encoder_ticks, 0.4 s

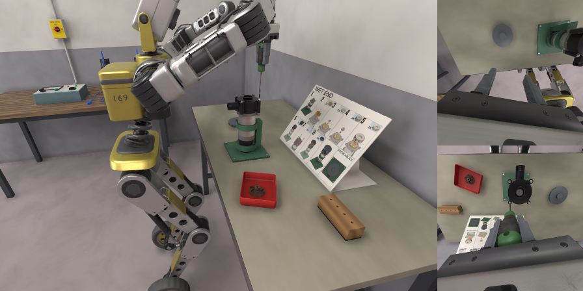R joints 120 6 -89 69 -62 105 -129, 434 11 407, 0 0 -100, -25 97 0, 32. L joints 120 66 -87 109 113 -113 30, 360 301 367, 0 0 -100, -31 -95 0, 58. Torso joints 370. Base. Camera 118 -868 565, 14 86 -49, 98 -17 -2
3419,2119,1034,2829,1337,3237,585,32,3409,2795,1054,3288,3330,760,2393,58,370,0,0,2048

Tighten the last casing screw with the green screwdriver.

3421,2119,1031,2830,1341,3234,518,23,3409,2795,1054,3289,3330,760,2393,58,370,0,0,2048
